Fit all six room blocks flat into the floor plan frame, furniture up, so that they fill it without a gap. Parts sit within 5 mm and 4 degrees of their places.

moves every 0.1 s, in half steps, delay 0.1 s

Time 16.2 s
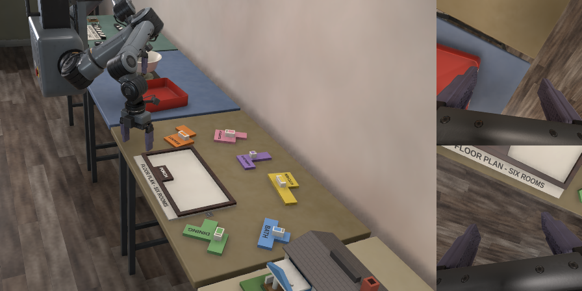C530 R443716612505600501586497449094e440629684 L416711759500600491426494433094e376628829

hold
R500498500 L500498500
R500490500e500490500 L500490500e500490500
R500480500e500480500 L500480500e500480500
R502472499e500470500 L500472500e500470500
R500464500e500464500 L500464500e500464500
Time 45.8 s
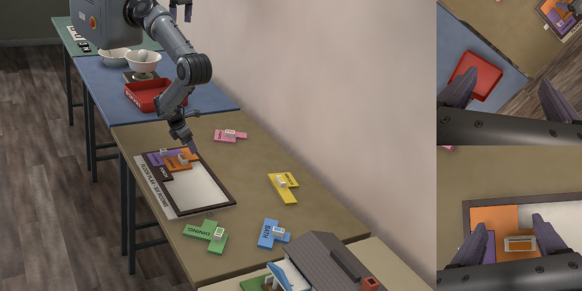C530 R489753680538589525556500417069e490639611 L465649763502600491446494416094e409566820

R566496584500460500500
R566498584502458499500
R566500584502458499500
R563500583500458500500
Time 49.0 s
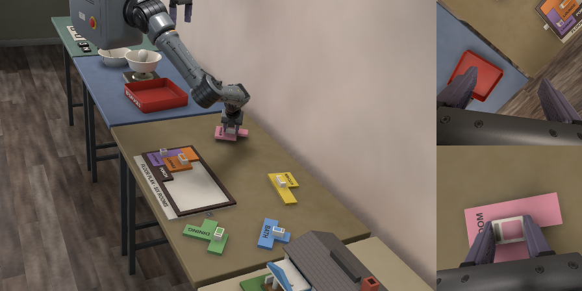C530 R531760739504588548600500491044e500673643 L465649763502600491446494416094e409566820

R491438437500538500500
R493466424500546500500
R490486416500550500500
R491494414502552499500
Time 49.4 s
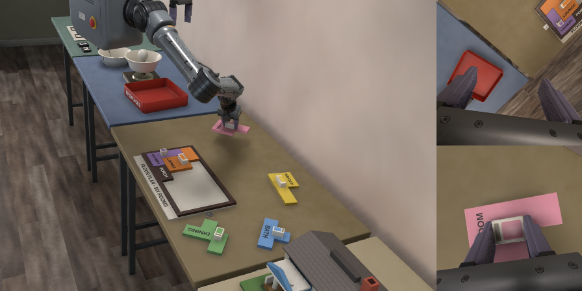C530 R530748724518588544592500462044e497661628 L465649763502600491446494416094e409566820

R490500412502554499500
R490502412500554500500
R490500412500552500500
R490500410500552500500
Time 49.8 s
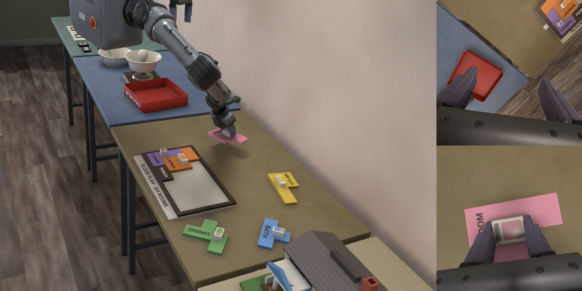C530 R527748705534588534569500428044e496646617 L465649763502600491446494416094e409566820

R488500411500554500500
R488500411500554500500
R487500409498552501500
R487500409498552501500
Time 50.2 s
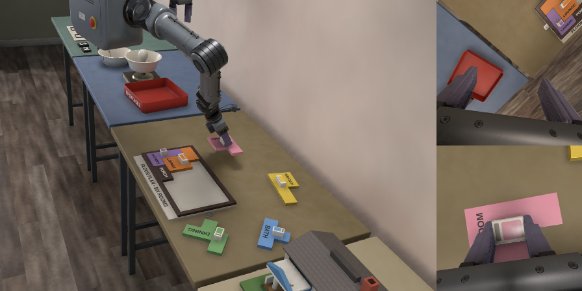C530 R525748685545588517535501406044e500631617 L465649763502600491446494416094e409566820

R487502409500552500500
R485502409499554498500
R485500409497554499500
R483500410498552501500
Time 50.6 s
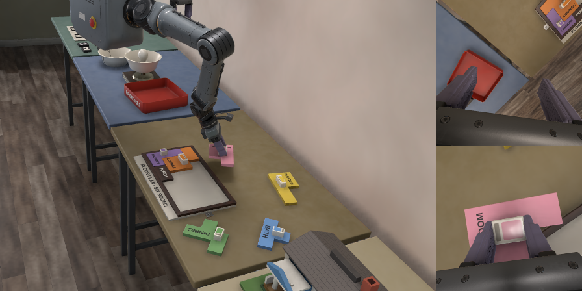C530 R522748665548588498495500400044e504623620 L465649763502600491446494416094e409566820

R483500408500552500500
R483500408500554500500
R483500408500554500500
R481500409500554500500
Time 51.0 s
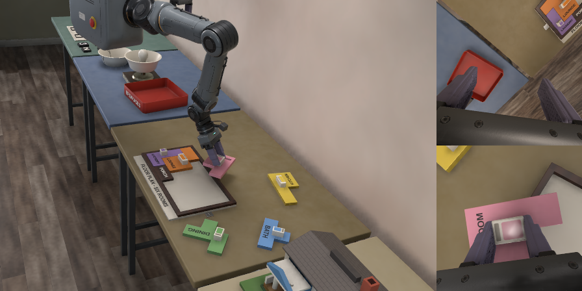C530 R518748644543588479456500410044e506617623 L465649763502600491446494416094e409566820

R481500409500554500500
R480500412500554500500
R481508415498550501500
R482520423498546501500
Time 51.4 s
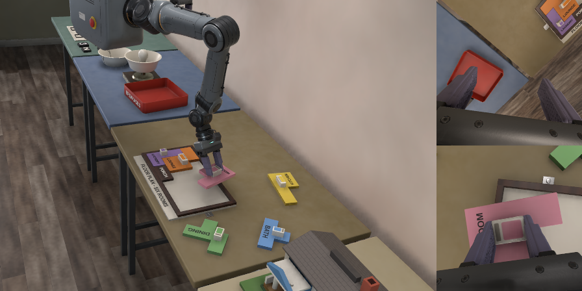C530 R514748624532588464424500435044e507613624 L465649763502600491446494416094e409566820

R485536442500538500500
R489548459500526500500
R494544479500514500500
R496534491
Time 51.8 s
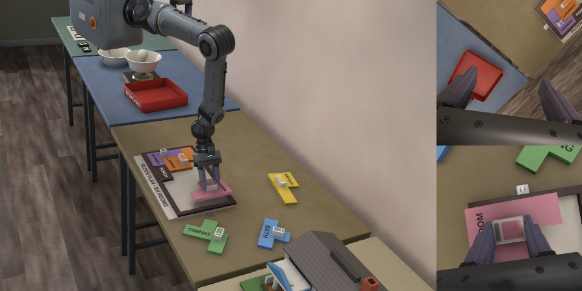C530 R511757613521588457410500455044e504620620 L465649763502600491446494416094e409566820

R501518497
hold
R503498501500500500500
hold
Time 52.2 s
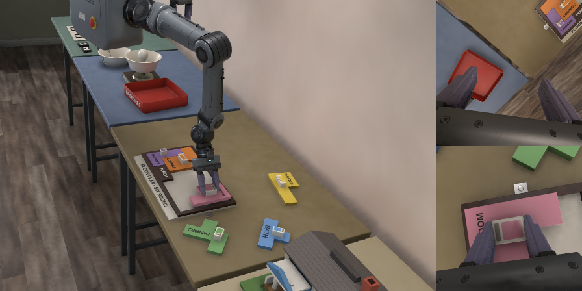C530 R511760612521588457410500456044e502625618 L465649763502600491446494416094e409566820

R500500500
hold
R499502503502500499500
R499504503
R498508501
